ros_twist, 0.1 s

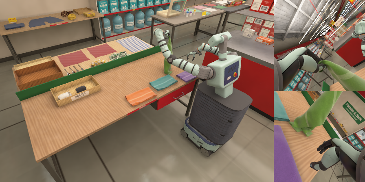R 491 -63 892, 5 2 -100, 92 39 5, 40, tips 12 13 104, 18 66 105, 3 66 105. L 660 162 1149, 12 -55 -83, -19 81 -56, 0, tips 17 -32 105, 18 -43 106, 4 -33 103. Base. Camera -516 1408 1814, 62 -45 -64, -58 -81 0

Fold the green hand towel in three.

right_twist: {linear: {x: 0.000, y: 0.000, z: 0.000}, angular: {x: 0.00, y: 0.00, z: 0.00}}
right_gripper: {position: 0.040}
right_thumb: {thumb_x: 0.000, thumb_y: 0.000, thumb_z: 0.000}
right_index: {index_x: 0.000, index_y: 0.000, index_z: 0.000}
right_middle: {middle_x: 0.000, middle_y: 0.000, middle_z: 0.000}
left_twist: {linear: {x: 0.038, y: 0.059, z: -0.084}, angular: {x: 0.10, y: -0.03, z: 0.30}}
left_gripper: {position: 0.000}
left_thumb: {thumb_x: 0.000, thumb_y: 0.000, thumb_z: 0.000}
left_index: {index_x: 0.000, index_y: 0.000, index_z: 0.000}
left_middle: {middle_x: 0.000, middle_y: 0.000, middle_z: 0.000}
cmd_vel: {linear: {x: 0.000, y: 0.000}, angular: {z: 0.00}}
